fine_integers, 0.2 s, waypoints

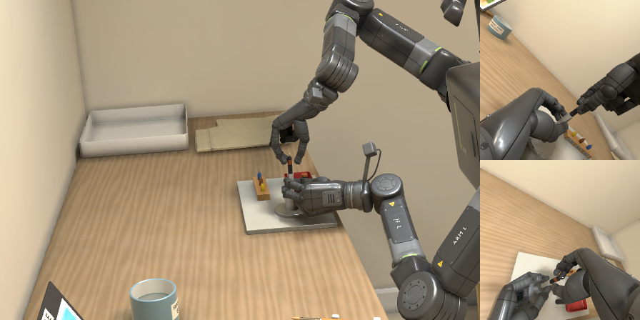R 467 -121 141, 0 0 -100, 93 -37 0, 14, tips 15 32 124, 23 61 125, 6 61 125, -10 41 65, -22 40 58. L 466 -115 82, 55 -83 -9, -83 -55 0, 6, tips 16 -35 124, 23 -56 126, 7 -57 125, -10 -43 56, -22 -42 51. Base. Camera 558 1551 741, 1 -94 -34, -100 1 -6
46688,-12071,14136,-25958,-17632,-48,1378,1479,3220,12447,2337,6078,12492,648,6118,12495,-986,4089,6476,-2181,3957,5843,46644,-11506,8242,17102,-9207,15646,638,1561,-3509,12427,2324,-5634,12600,652,-5660,12518,-1031,-4283,5584,-2210,-4220,5073,0,0,0

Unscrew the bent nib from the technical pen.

46752,-11903,14016,-29638,-10313,-47,1420,1477,3235,12446,2335,6085,12491,650,6110,12497,-986,3989,6576,-2189,3969,5870,46657,-11465,8235,17102,-9209,15642,0,1816,-5613,11626,2082,-4317,12091,616,-4943,12206,-1067,-4233,5566,-2144,-4140,5140,0,3,2
